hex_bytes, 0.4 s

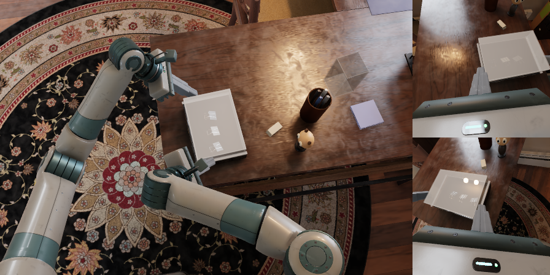R 2 1002 268, 42 79 44, 39 29 -88, 0. L -48 998 475, 57 82 1, 16 -10 -98, 0. Camera 1069, -1 95 32, 100 1 0

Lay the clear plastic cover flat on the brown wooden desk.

8F1777697800800800FFF8F58406917FB80280CFFF
